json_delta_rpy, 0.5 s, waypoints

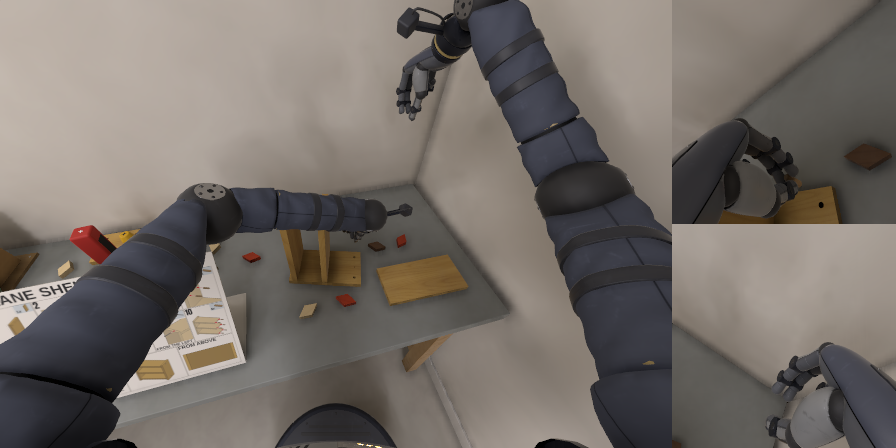R 697 -168 444, 0 0 -100, 97 25 0, 21, tips 15 29 125, 24 64 125, 6 65 126, -10 40 66, -22 39 60. L 605 -61 104, 0 0 -100, -96 -27 0, 0, tips 15 -40 124, 24 -56 125, 6 -53 125, -9 -41 64, -21 -39 58. Base. Head 0 47. Camera 130 0 670, 68 0 -73, 0 -100 0

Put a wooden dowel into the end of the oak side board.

{"right": {"position": {"x": 0.2, "y": -0.3, "z": 0.2}, "thumb": {"thumb_x": -0.1, "thumb_y": 0.3, "thumb_z": -0.1}, "index": {"index_x": -0.4, "index_y": -0.2, "index_z": 0.0}, "middle": {"middle_x": 0.0, "middle_y": 0.1, "middle_z": 0.1}, "ring": {"ring_x": 0.0, "ring_y": 0.0, "ring_z": 0.1}, "little": {"little_x": 0.7, "little_y": 0.1, "little_z": 0.0}}, "left": {"position": {"x": -20.0, "y": -2.0, "z": -48.0}, "rotation": {"roll": 0.0, "pitch": -0.1, "yaw": 4.9}, "thumb": {"thumb_x": 0.2, "thumb_y": -2.2, "thumb_z": -0.7}, "index": {"index_x": 0.0, "index_y": 1.3, "index_z": -0.7}, "middle": {"middle_x": 0.0, "middle_y": 0.3, "middle_z": -0.2}, "ring": {"ring_x": -0.1, "ring_y": 0.4, "ring_z": 0.5}, "little": {"little_x": 0.3, "little_y": 0.0, "little_z": -0.2}}, "base": {"forward": -0.2, "left": 0.0, "turn_left": 0.0}}
